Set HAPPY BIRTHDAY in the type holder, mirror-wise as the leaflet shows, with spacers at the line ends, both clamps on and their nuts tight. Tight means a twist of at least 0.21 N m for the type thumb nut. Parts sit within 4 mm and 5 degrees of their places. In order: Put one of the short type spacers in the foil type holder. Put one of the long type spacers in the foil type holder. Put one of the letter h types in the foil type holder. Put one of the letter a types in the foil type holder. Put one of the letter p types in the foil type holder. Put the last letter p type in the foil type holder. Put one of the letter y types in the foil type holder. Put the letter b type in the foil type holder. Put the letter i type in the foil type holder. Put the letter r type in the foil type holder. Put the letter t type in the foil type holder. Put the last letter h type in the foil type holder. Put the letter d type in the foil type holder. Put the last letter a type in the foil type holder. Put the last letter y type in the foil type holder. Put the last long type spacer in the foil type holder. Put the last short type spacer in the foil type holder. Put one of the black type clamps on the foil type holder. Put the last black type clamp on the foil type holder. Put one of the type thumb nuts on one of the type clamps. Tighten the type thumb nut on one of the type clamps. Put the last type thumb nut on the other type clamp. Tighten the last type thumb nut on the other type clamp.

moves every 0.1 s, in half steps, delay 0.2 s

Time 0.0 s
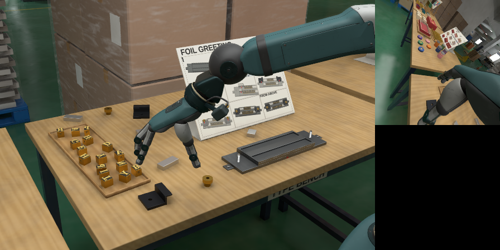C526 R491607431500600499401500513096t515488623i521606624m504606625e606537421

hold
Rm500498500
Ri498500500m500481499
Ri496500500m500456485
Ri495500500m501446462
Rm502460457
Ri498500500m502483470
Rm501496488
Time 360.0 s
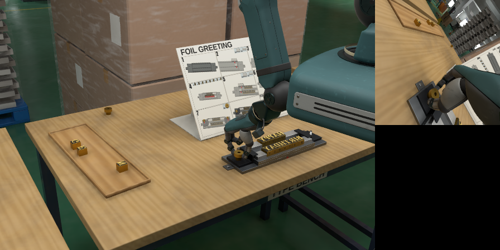C526 R537641500511599513423500564010t516528624i515564625m507543571e538505501

Rt502526491m500500497
R499500498498502501500m500500497
R499500498495508504500
R501500502492516507500m500500497
R501500502489522509500
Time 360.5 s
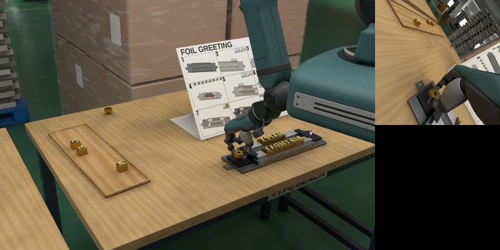C526 R537641500510599512425500566010t515528624i516564625m507543567e538504501

R501498502488526513500
R503498503488528513500m500501498
R504500502489528515500
R504500502491524513500
R504500502492518509500t508526490m500501499
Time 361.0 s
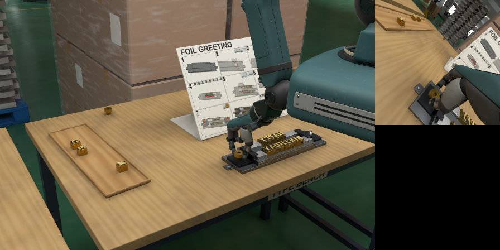C526 R537641500500600500441500581010t512529624i516563625m507544564e540504502

R504500502495512507500
hold
Rt507520494i502480493
Rt503507499i501493498
Rt500499500i500501500
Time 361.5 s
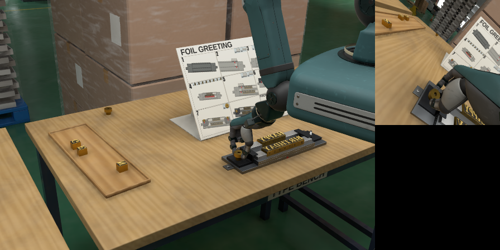C526 R537641500495600497449500586010t511529623i516563625m507545563e541505503

Rt500497500i501503500
Rt500495500i500504500
Rt503492500i500508500m500499505
Rt503495501i499507500m500498507
Rt503498501i499504500m500498507
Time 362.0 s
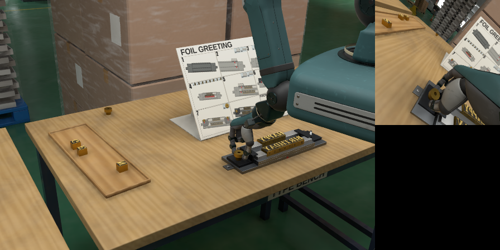C526 R537641500495600497449500586019t511523624i516569625m507545564e541505503

Rm499500506
R500498500t502500500m499500505
hold
hold
hold
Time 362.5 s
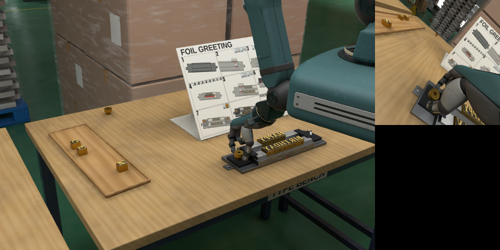C526 R537640500495600497449500586022t515521624i515573625m506543574e541505503

R499500498505492496500
R499500498508482491500
R496500498514466483500
R495500497519456476500
R496500495517460480500
R497500497512474487500t500505500i500495500
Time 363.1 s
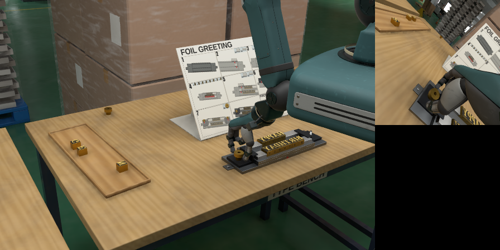C526 R537640500504600504435499576022t515521624i515573625m506543574e539504501

R499500498505486493500
Rt500505500i500495500
Rt500504500i500495500
R500500500501500502500t500504500i500495500
Rt500501500i500495500
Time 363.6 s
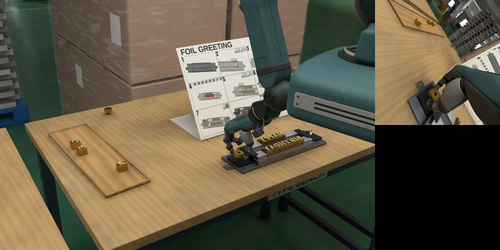C526 R537640500511599513423501564015t515526624i516568626m506543574e538504500

R500500500500500500500t500504499i500495499
Rt501515496i502485495m500501498
Rt502525491i504476490m500500497
Rt502528490i504474489m500500497
Rt502528490i504474489m500500497
